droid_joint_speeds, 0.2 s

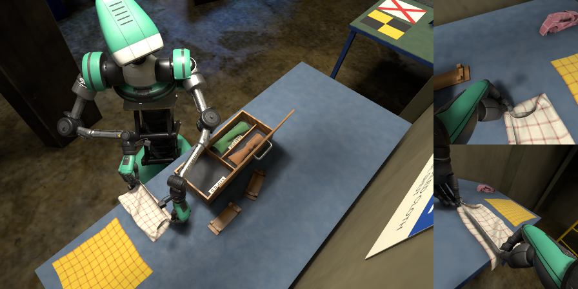R joints 45 36 -66 123 -2 -88 96, 484 -50 857, 32 20 -93, 90 -37 23, 0, tips 15 43 124, 22 50 126, 7 51 126, -12 47 121, -28 49 110. L joints 78 22 -71 57 58 -69 89, 692 119 857, 1 -52 -85, -65 -65 39, 0, tips 12 -53 121, 21 -44 123, 7 -56 127, -13 -47 122, -27 -49 110. Torso joints 237. Base. Camera 1130 254 2069, -56 7 -82, 9 100 2

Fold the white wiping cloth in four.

[-0.04, -0.13, -0.18, -0.03, -0.35, -0.16, 0.07, 1.00, 0.000, 0.000, 0.000, 0.000, 0.000, 0.000, 0.000, 0.000, 0.000, 0.000, 0.000, 0.000, 0.000, 0.000, 0.000, -0.06, 0.12, 0.01, 0.15, -0.01, 0.00, 0.03, 1.00, 0.000, 0.000, 0.000, 0.000, 0.000, 0.000, 0.000, 0.000, 0.000, 0.000, 0.000, 0.000, 0.000, 0.000, 0.000, 0.000, 0.000, 0.000, 0.00]
